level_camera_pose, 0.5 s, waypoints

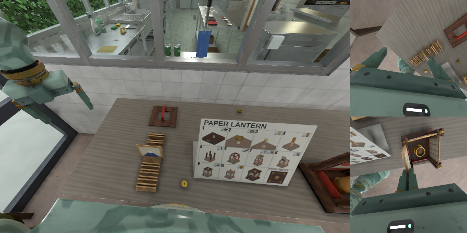R 641 281 96, 0 100 0, 100 0 -5, 4. L -338 276 250, 0 100 0, 87 0 50, 110. Base. Camera 1413, 0 77 64, 100 0 0
R660570274500600500600500495004 L415569312500600500587500550110 B500500500

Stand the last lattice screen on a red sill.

R660574274500600500600500495000 L415569312500600500587500549110 B500500499
